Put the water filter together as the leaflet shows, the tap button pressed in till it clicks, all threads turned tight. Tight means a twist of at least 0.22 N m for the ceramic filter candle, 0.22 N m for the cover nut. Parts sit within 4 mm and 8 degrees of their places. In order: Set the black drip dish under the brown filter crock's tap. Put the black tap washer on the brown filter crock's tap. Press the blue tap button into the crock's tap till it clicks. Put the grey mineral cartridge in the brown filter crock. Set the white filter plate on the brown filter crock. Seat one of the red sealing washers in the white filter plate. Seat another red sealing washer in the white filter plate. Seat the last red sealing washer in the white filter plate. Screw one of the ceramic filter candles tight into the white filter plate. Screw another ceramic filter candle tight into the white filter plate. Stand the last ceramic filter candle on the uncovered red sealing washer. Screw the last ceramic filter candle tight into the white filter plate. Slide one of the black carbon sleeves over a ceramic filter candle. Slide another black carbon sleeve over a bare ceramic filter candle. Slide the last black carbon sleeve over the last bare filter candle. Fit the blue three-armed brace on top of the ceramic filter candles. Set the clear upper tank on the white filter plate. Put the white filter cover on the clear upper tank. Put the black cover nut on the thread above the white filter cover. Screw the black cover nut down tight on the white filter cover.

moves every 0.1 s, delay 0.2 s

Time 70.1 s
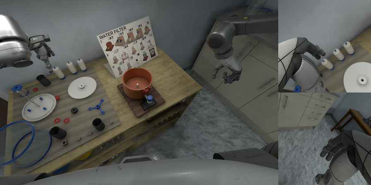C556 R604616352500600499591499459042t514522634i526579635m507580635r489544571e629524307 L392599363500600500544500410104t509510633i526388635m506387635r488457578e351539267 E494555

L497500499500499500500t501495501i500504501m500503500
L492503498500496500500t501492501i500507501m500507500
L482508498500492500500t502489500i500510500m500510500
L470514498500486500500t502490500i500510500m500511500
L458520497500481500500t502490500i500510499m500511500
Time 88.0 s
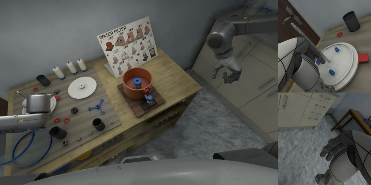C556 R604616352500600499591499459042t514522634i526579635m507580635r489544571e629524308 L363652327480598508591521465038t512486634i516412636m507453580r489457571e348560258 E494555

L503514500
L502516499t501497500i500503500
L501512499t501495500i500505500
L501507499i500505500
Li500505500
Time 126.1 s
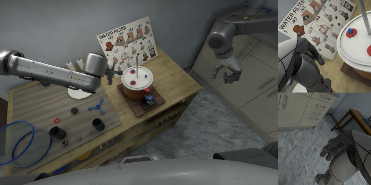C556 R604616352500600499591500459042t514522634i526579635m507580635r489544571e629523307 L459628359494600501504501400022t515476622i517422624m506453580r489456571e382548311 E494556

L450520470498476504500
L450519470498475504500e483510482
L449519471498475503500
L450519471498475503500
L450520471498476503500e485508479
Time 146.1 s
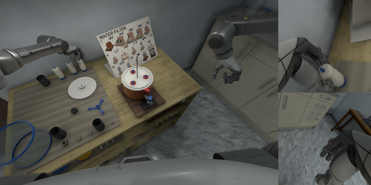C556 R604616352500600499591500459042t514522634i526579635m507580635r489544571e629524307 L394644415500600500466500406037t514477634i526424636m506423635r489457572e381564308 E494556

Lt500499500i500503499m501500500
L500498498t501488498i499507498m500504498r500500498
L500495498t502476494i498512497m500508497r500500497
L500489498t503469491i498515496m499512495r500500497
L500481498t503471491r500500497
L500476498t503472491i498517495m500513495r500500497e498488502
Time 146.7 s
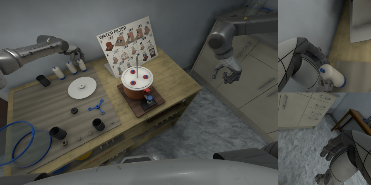C556 R604616352500600499591500459042t514522634i526579635m507580635r489544571e629524307 L394643415500600500466500406033t514475634i526426636m507427635r489457570e381563308 E494556

L501479498500501499500t503472491r500500497e500490502
L501486498t502472491r500500497e502495502
L500492499500500500500t502472491r500499497e504497504
Lt502472491r500499497e505500505
Lt503472491r500499497
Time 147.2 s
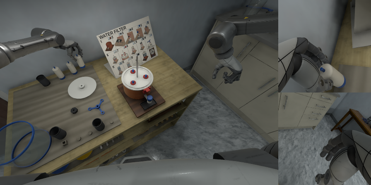C556 R604616352500600499591500459042t514522634i526579635m507580635r489544571e629524307 L394634415501600500465501406031t515474634i527426636m507427635r489457565e379557307 E494556

Lt503472491
L501498497t503472491r500499498
L504495493500502500500t503472491
L509492487500505500500t503472491r500498499
L517486478500509500500t503472491
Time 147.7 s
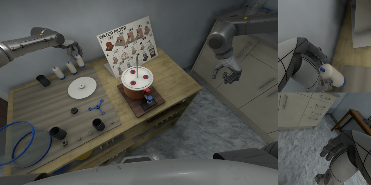C556 R604616352500600499591499459042t514522634i526579635m507580635r489544571e629524307 L394634415500600500465500406031t515474634i527426636m507427635r489455561e379557307 E494555

L526481468500513499500t503472491
L533476461500516499500t503472491
L537474458499518499500t503472491
L540473458499519499500t503472491e488482488
L542473459499520499500t503472491
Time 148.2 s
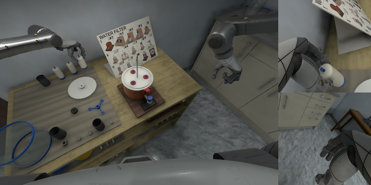C556 R604616352500600499591500459042t514522634i526579635m507580635r489544571e629524307 L406626402500600501448501415031t515474634i527426636m507427635r489453560e369550299 E494555

L543472461498520500500t503472491
L545472463498520499500t503472491
L547472465499521499500t503472491
L548473467499521499500t503472491e508488509
L550472472498520499500t503472491
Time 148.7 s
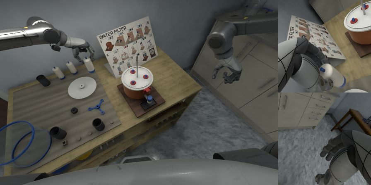C556 R604616352500600499591500459042t514522634i526579635m507580635r489544571e629524307 L428612381500600500421500439031t515474634i527426636m507427635r489453560e364541293 E494555

L552472474498520500500t503472491
L554472477499520500500t503472491
L555473479499520499500t503472491
L556475481499520499500t503472491e532493530
L556481483499519500500t503472491
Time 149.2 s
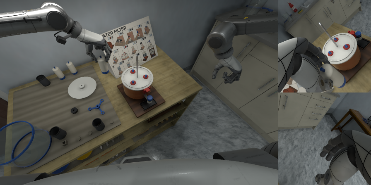C556 R604616352500600499591499459042t514522634i526579635m507580635r489544571e629524307 L456597366500600499404499473031t515474634i527426636m507427635r489453560e370535300 E494555

L553493485499518500500t503472491m499513496
L547508487499516499500t503472491
L534522491500512499500t503472491
L522529494500508499500t503472491e522519515
L510526495500504499500t503472491
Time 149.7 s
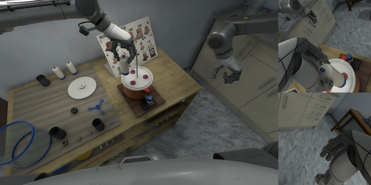C556 R604616352500600499591500459042t514522634i526579635m507580635r489544571e628524307 L485592358499600498400499507031t515474634i527426636m507427635r489453560e388536315 E494556

L503517497t503472491
L500508498t503472491
Lt503472491
Lt503472491
Lt503472491
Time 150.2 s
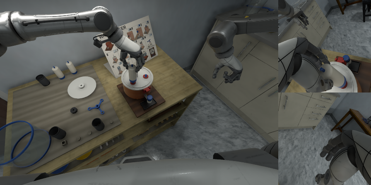C556 R604615352500600499591500459042t514522634i526579635m507580635r489544571e629523307 L491603356500600498401500515031t515474634i527426636m507427635r489453560e393542318 E494556

Lt503472491
Lt503472491
L497498498t503472491
Lt503472491
L498499499t504472491
Lt504472491
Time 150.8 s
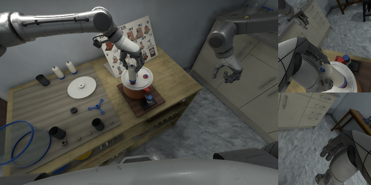C556 R604615352500600499591500459042t514522634i526579635m507580635r489544571e629523307 L491603356500600498401500515031t515474634i527426636m507427635r489453560e393542318 E494555

Lt504472491
Lt504472491
L499500498t504472491
L499502498501501500500t504472491
L499505498t504472491
L499508499501500499500t504472491
L499508499t504472491
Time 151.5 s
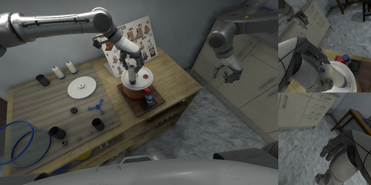C556 R604615352500600499591500459042t514522634i526579635m507580635r489544571e629523307 L491604356500600498401500515031t515474634i527426636m507427635r489453560e393542318 E494555

L499505499501500500500t504472491
L499503498t504472491
Lt504472491
Lt504472491
Lt504472491
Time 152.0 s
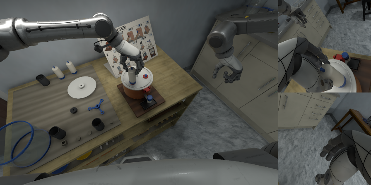C556 R604615352500600499591500459042t514522634i526579635m507580635r489544571e629523307 L491607357500600500401500516031t515474634i527427636m507427635r489453560e392545318 E494555

Lt504472491
L499500499500510500500t503475493i497515496m500511496
L499500499500532500500t503477494i497514496m500510496
L500500499500548500500t503479494e540512519
L500500499500554500500t503480495i498513497m500509497
L500501499500555500500t501489498i499507499m500505499
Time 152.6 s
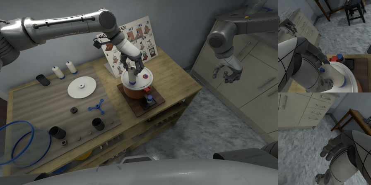C556 R604615352500600499591500459042t514522634i526579635m507580635r489544571e629523307 L491607357500600500411500545031t515474634i526426636m507427635r489453560e397547321 E494556

L500500499500555501500t500499500i500501500m500501500e556501516
L500500498500545501500t500501500i500499500m500499500
L500501499500525501500
L499500499500498501500i500499500m500499500
L498499499500470501500t500500499i500499500m500499500e478501495
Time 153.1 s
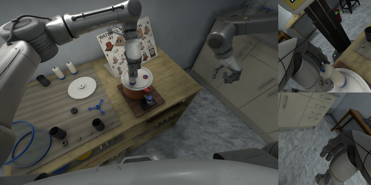C556 R604616352500600499591500459042t514522634i526579635m507580635r489544571e628524307 L491608356501600499481501598035t514477634i526425636m507426635r489453560e421550329 E494555

L497499499500452501500t499504500i500496500m500496500
L497499499500446500500t499505500i500494500m500494500r500502505e453496486
L498499499501445499500t500501500i499505499m500504500r500503511
L499498499501445499500t501493499m500505499
L500498498500455499500t500498500i500503499m500501500
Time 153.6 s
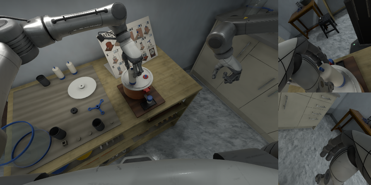C556 R604616352500600499591500459042t514522634i526579635m507580635r489544571e629523307 L491609356499600500423499564044t514480634i526420636m507421635r489455563e408549325 E494555

L499498498500476498500t501497501i500499500m500499500
L499499499501502498500t500495500i500503500m500503500e500502500
L499500500501529499500t501488498i499507499m500507498r500500497e522511511
L500500499500548500500t501484496i499509498m500510497
L501499499500554500500t501484496r500500497
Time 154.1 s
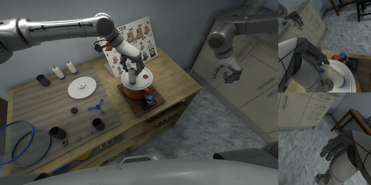C556 R604616352500600499591500459042t514522634i526579635m507580635r489544571e629524307 L491609357499600500404499528035t514476634i526425636m507425636r489456571e394546319 E494556

L501499499500555500500t500492498i500504499m500504499r500500499e554505519
L500499498500556500500t500499500i500500501m499500500r500500502
L500499498500546501500t500501500i500499500m500499500
L500499498499525501500t500501500i500499500m500498500
L499499498500498501500t500501500i500498500e505496502
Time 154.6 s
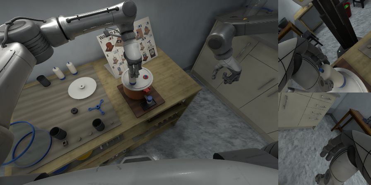C556 R604617352500600499591500459042t514522634i526579635m507580635r489544571e628524307 L491609356501600500471500596035t514477634i526426636m507426635r489456569e417551328 E494556

L499499499501471501500t500501500m500498500
L498498499500452501500t499504500i500495500m500496500
L497498499500446500500m500496500e452499485
L498499499500445499500t501496500i500505500m500504500r500500501
L499498499501445499500i500506500m500505500e456489481
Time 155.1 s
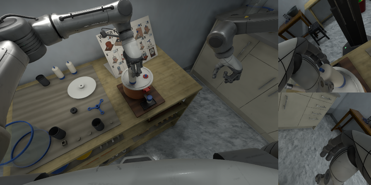C556 R604616352500600499591500459042t514522634i526579635m507580635r489544571e628523307 L491608356499600500438499578042t514480634i526422636m507422635r489456570e413549327 E494556

L499499498501455499500t501494500i500506500m500505500
L499498498500476498500t501495500i499501499m500499499
L499498499500502498500t500495499i499504499m500503499
L499500500501529499500t501488498i499506499m500506498r500500497e522512511
L500500499500547499500t501483496i499511498m499510497
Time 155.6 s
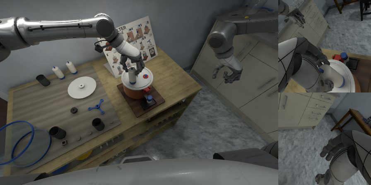C556 R604616352500600499591500459042t514522634i526579635m507580635r489544571e629524307 L491608357499600499402499519035t514476634i526426636m507423635r489456571e394544319 E494556

L501499499500554499500t501484496r500500497
L501499499500556500500t500491498i499505499m500504499r500500499e556506520
L501499498500556501500t500499500i500499500m501500500r500500502
L500499498500545501500t500501500i500499500m501499500
L500499498500525501500t500501500i500498500m500498500
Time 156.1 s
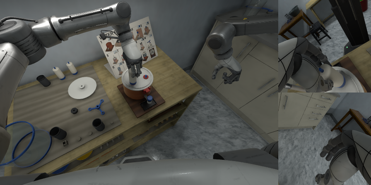C556 R604617352500600499591500459042t514522634i526579635m507580635r489544571e629523307 L491609356501600500454500589033t514475634i526427636m507425635r489456568e412550326 E494556

L499499498500499501500t500501500m500498500e505498501
L498499498500470501500t500501500i500498500m500498500e478497495
L498499499500452501500t499504500i500496500m500496500
L497499499500446500500e453497486
L498498499500445499500t501496500i500505499m500504500r500500501
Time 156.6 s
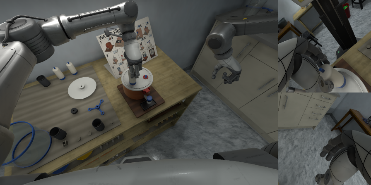C556 R604617352500600499591500459042t514522634i526579635m507580635r489544571e628524307 L490610356499600500455500589039t514478634i526424636m507422635r489456570e417550328 E494555

L499498499501445499500m500505500
L499498498501455498500t501494500i500506500
L499498498500476498500t501495500i499499500m500499500e483493491
L499499499500492498500t500494499i499502499m499503499
Lt501488498i499505499m499507498r500500497
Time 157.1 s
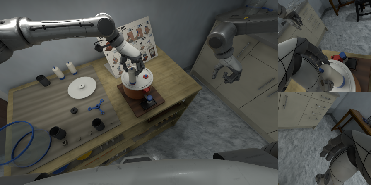C556 R604616352500600499591500459042t514522634i526579635m507580635r489544571e629524307 L491609357499600499402499519035t514476634i526426636m507424635r489456571e394545319 E494555

L499499499501499499500t501483496i499509498m499510497
Lt501484496r500500497
Lt501483496i499510498m500509497r500500497
L499499499500510500500t501483496r500500497
L500499499500532501500t501483496r500500497
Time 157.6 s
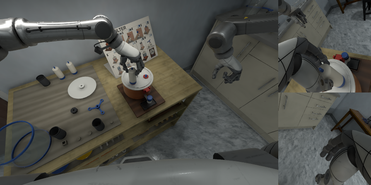C556 R604616352500600499591500459042t514522634i526579635m507580635r489544571e629524307 L491609357500600500401500515032t515474634i526426635m506425635r489456568e392544318 E494556

L500499499500548501500t501483496r500499497e542514520
L501499499500554500500t501483496r500499497
L501499498500555500500t500490498i499505499m500505499r500500499e554507519
L500499498500555501500t500499500i500501500m500501500r500501502
L500499498499546501500t500501500i500499500m500499500
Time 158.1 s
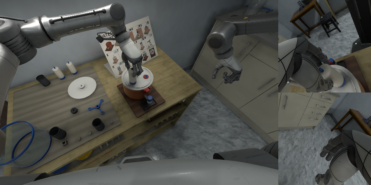C556 R604616352500600499591500459042t514522634i526579635m507580635r489544571e629524307 L491609356501600500436500577032t514474634i526427635m507425635r489455563e406549324 E494556

L500499498499525501500e528497506
L500499498500499501500t500500499i500499500m500499500
L499499498501471501500t500501500i500499500m500498500
L498499499500452501500t499504500i500495500m500495500
L497499499500446500500t499504500i499494500r500500503e452499485
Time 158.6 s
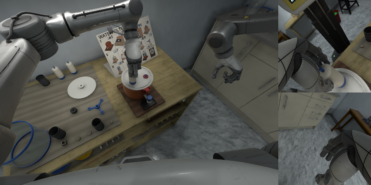C556 R604616352500600499591500459042t514522634i526579635m507580635r489544571e628523307 L491608356500600500473500596037t514477634i527425636m507424635r489456565e421549329 E494556

L497499499501445499500t501496500i499505500m500504500r500500506
L498498499501445499500t501493500i499506500m500505500e453488480
L499499498500455498500t501494500i500506500m500505500
L500498498500476498500t500498500i500500499m500499500r500500501e484491492
L500499499500502498500t500494499i499505499m500503499
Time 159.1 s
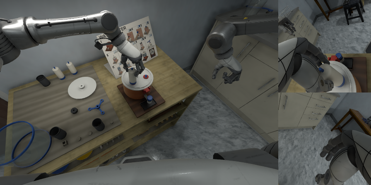C556 R604616352500600499591500459042t514522634i526579635m507580635r489544571e629524307 L491609357498600500404498529035t514476634i526425636m507424636r489456571e398546321 E494555

L499500500501529499500t501487497i499507498m500506498r500500497
L499500499500548500500t501482495i499511497m500509497
L500500498500555500500t501483496i499510498r500500497e550511521
L501499498500555500500t500491498i499505499m500504499r500500499
L501499498500555500500t500499500i499500500m500499500r500500502
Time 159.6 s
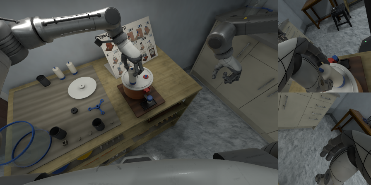C556 R604616352500600499591499459042t514522634i526579635m507580635r489544571e629524307 L491609357500600500422500562032t514474634i526426635m507425635r489456568e402548322 E494555

L500499498499546501500t500501500i500499500e548502511
L500499498499525501500t500501500i500499500m500499500
L499500498500498501500t500501500i500499500m500499500
L498500498501471501500t500501500i500498500m500498500e477500495
L498499499501453501500t499504500i500495500m500495500
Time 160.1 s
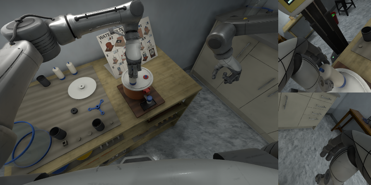C556 R604617352500600499591500459042t514522634i526579635m507580635r489544571e628524307 L491609356501600499482501598036t514477634i526425636m507424635r489456570e422550329 E494555

L498498499500446500500i500496500m500496500e454498486
L498498499500445499500t501496500i500505500m500504500r500500501
L498499499500445499500i500506500m500504500e454486481
L499499498500455498500t501494500i500506500m500505500
L499498498501475498500t501495500i499500500m500499500
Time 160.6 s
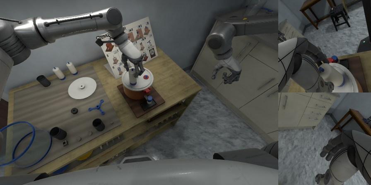C556 R604617352500600499591500459042t514522634i526579635m507580635r489544571e629524307 L491610357498600499412499547039t514478634i526423636m507422635r489456571e403549323 E494555

L499499499501502499500t500494499i499504499m500502499
L499499500500530499500t501488497i499507498m500506498r500500497
L500499499500548499500t501483495i499511497m500509497
L501499498500554499500t501484496r500500497e548513520
L501499498500555500500t500491498i499505499m500504499r500500499
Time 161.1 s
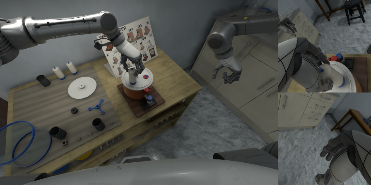C556 R604616352500600499591500459042t514522634i526579635m507580635r489544571e629524307 L490609357500600500411500545033t515474634i526425636m507424635r489456569e397546321 E494556

L501499498500556501500t500499500i499500500m500499500r500500502e557503516
L500498498500546501500t500501500i500499500
L500499498500525501500t500501500i500498500m500498500
L499499498500499501500t500501500
L498499498500471501500t500501500i500499500m500498500e480499496
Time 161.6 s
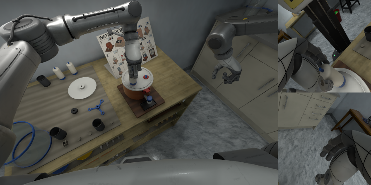C556 R604617352500600499591500459042t514522634i526579635m507580635r489544571e628524307 L490610356501600500481500598036t514476634i526424636m507423635r489456570e421550329 E494555

L498499498500452500500t499504500i500496500m500496500
L498499499500446500500m500497500e451497485
L498499499500445499500t501497500i500504500m500503500r500500501
L499498499500445499500i500505500e455487481
L499498499500455499500t501495500i500505500
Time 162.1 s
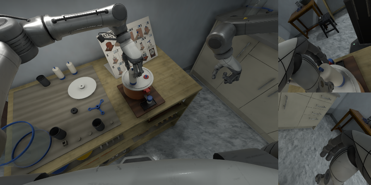C556 R604616352500600499591500459042t514522634i526579635m507580635r489544571e629523307 L491609356498600500423499564044t514479634i526420636m507419635r489456570e408548325 E494556

L499498498501476498500t501496500i500500499m500504500
L499499499501492498500t500498500i500502500m499500500
Lt501491498i499505499m499503499r500500499
Lt501488498i499507499m500504499r500500497
L499499498t501489498
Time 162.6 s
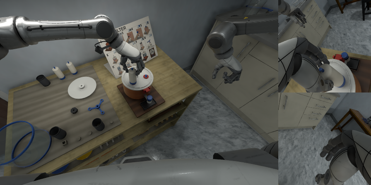C556 R604616352500600499591500459042t514522634i526579635m507580635r489544571e629524307 L491609357500600499401500516035t514475634i526424636m507423635r489456571e393543319 E494556

Lt501489498i499508499m500505499r500500497
L499500499500510500500t500489498r500500497
L499500499500532500500t500489497i499508498r500500497
L499500499500548500500t501488497r500500497e540515519
L500500498500554500500t501486497i499509498m500506499r500499497
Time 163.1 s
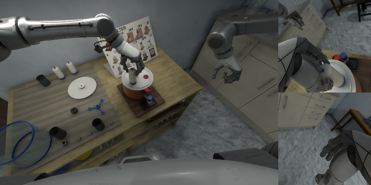C556 R604616352500600499591500459042t514522634i526579635m507580635r489544571e629524307 L491609357500600500404500528033t515474634i526425636m507424635r489456566e394544319 E494555

L501500498500555501500t500492499i499505499m500503499r500500499
L500500498500555501500t500499500i500501500m500501500r500500502e558504517
L500499498500546501500t500501500i500499500m500499500
L500499498500525501500i500499500m500498500
L499500498500498501500t500501500i500499500
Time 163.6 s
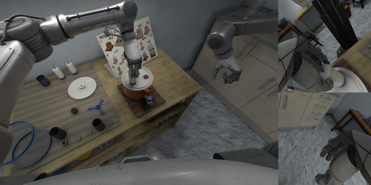C556 R604617352500600499591500459042t514522634i526579635m507580635r489544571e628524307 L491609356501600500471500596034t514475634i526425636m506425635r489456565e417550328 E494555

L498500498500470501500i500498500m500498500e479497496
L498499498500452501500t499504500i500495500m500495500
L498498499500446500500i500495500m500496500r500501502
L498498499500445499500t501496500i500505500m500504500r500501506e451494482
L498499499501445499500i500506500m500505500
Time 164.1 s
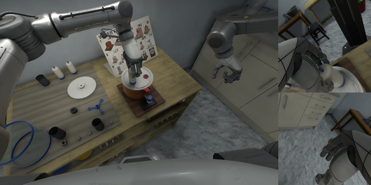C556 R604616352500600499591500459042t514522634i526579635m507580635r489544571e628523307 L491608356499600500438499578042t514479634i526421636m506420635r489456566e413548327 E494556

L499498499501455498500t501494500i500506500
L500498498501476498500t500499500i499500500m500499500
Re498502503 L500499499500502499500t500494499i499504499m500503499r500500499e501501501
L499500499500529499500t501487497i499507498m500506498r500500497e520511511
L500500499500547499500t501482495i499510497m500509497
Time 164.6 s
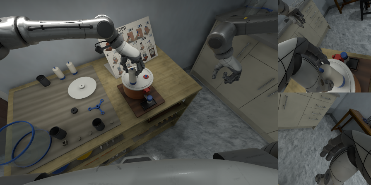C556 R604616352500600499591500459042t514522634i526579635m507580635r489544571e629524307 L491609357499600500402499519036t514476634i526424636m507423635r489457572e394543319 E494556

L500499499500554499500t501483496r500500497
L500499498500556500500t500491498i499505499m500504499r500500499e554507519
L500499497500556501500t500500501i500501500m499500500r500500501
L501499497500545501500t500501500i500499500m500499500r500500502
L500499498499525501500t500501500i500499500m500498500
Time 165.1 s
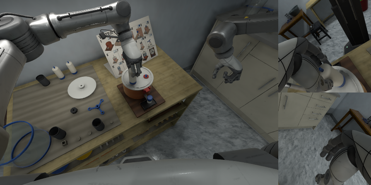C556 R604616352500600499591500459042t514522634i526579635m507580635r489544571e629524307 L491609356501600500454500589033t515474634i526425635m507424635r489457568e412548326 E494555

L499499498500499501500i500498500e505497501
L498499499500470501500t500501500m500498500e480498496
L498499499500452501500t499503500i500496500m500496500
L498499499500446500500m500497500e451498485
L498499499500445499500t501496500i500504500m500503500r500500502
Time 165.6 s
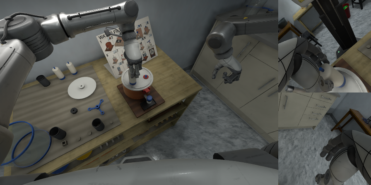C556 R604617352500600499591500459042t514522634i526579635m507580635r489544571e628524307 L490609356499600500455500589038t514477634i526423635m506422635r489457570e418549328 E494555

L499498499501445499500t501494500i500505500e455485481
L499498498501455499500t501494500i500505500r500500501
L499497498500476498500t500499500i499499500m500504500
L499499498500502498500t500494499i499503499m500502500
L499500499501530499500t501487497i499506498m500504498r500500497
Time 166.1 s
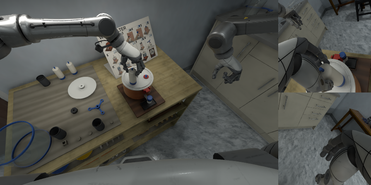C556 R604616352500600499591500459042t514522634i526579635m507580635r489544571e629524307 L491609357499600499402499519035t514475635i526424636m506423635r489457572e395542320 E494555

L499500499500548499500t501483496i499509498m500506498
L500499499499554500500t501483495i499510498m500507497r500500497e549514520
L501499498500555500500t500491498i499505499m500504499r500500499
L501499497500555501500t500501500i500501500m500501500r500500502e556502516
L500499497500545501500t500501500i500499500m500499500
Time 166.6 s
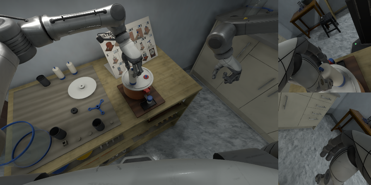C556 R604617352500600499591500459042t514522634i526579635m507580635r489544571e629524307 L491610357500600500437500577032t515473634i526424635m506424635r489457568e407549324 E494555

L500499498500525501500t500501500
L499499498500499501500i500498500m500498500
L498499498500470501500t500501500i500498500m500498500e479497496
L497499499500452501500t499503500i500496500m500496500
L497498499500446500500t499504500i500497500m500497500
